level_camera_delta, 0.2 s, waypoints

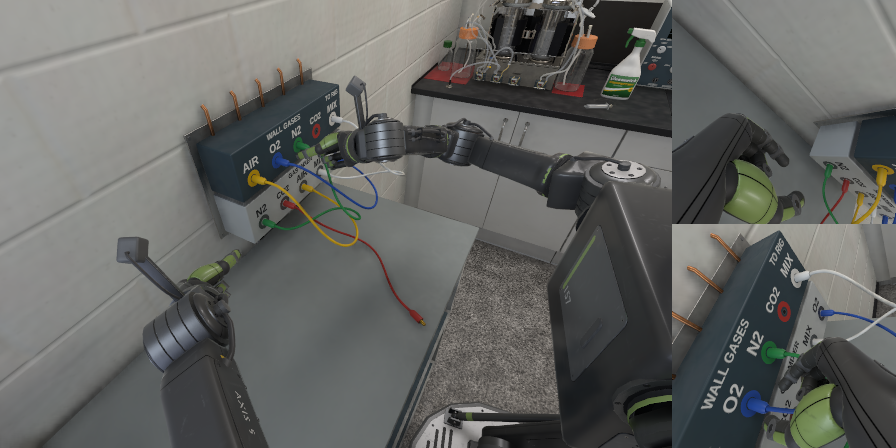R -79 382 669, -91 37 17, 30 32 90, 17, tips 15 24 124, 15 69 125, 6 43 74, -10 41 66, -21 39 60. L -197 410 379, 28 27 92, 80 -60 -7, 17, tips 15 -24 124, 15 -69 125, 7 -43 74, -10 -40 66, -21 -39 59. Base. Camera 694, -3 66 75, 100 4 0

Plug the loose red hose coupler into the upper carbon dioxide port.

R519493493500500500501t500500500i500500500m500500500r500500500l500500500 L500499500t500500500i499500500m500500500r500500499l500500500 B500500500
